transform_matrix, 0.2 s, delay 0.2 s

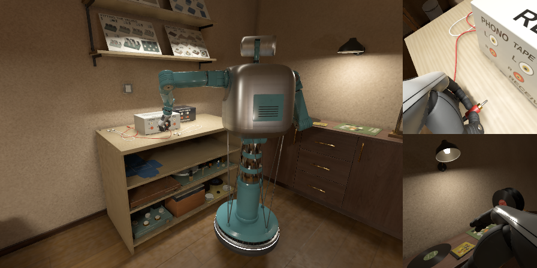R 394 -510 1037, 79 -46 -39, -36 -88 30, 96, tips 15 -12 123, 21 106 124, 4 106 125. L 299 555 869, 43 -33 -84, 40 -77 50, 2, tips 20 -33 107, 19 -56 108, 6 -45 62. Base. Camera -1167 549 1276, 94 -16 -29, -17 -99 1
right matrix: 0.486 -0.364 0.795 0.394 0.094 -0.882 -0.462 -0.510 0.869 0.299 -0.395 1.037; gripper: 0.096; thumb: 0.015 -0.012 0.123; index: 0.021 0.106 0.124; middle: 0.004 0.106 0.125
left matrix: 0.809 0.400 0.430 0.299 0.553 -0.767 -0.327 0.555 0.199 0.503 -0.841 0.869; gripper: 0.002; thumb: 0.020 -0.033 0.107; index: 0.019 -0.056 0.108; middle: 0.006 -0.045 0.062
base: 0.000 0.000 0.000

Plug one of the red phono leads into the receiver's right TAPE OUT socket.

right matrix: 0.486 -0.364 0.795 0.394 0.094 -0.882 -0.461 -0.510 0.869 0.299 -0.394 1.037
left matrix: 0.821 0.375 0.430 0.316 0.530 -0.781 -0.332 0.565 0.211 0.501 -0.840 0.869; gripper: 0.000; thumb: 0.020 -0.042 0.102; index: 0.020 -0.049 0.104
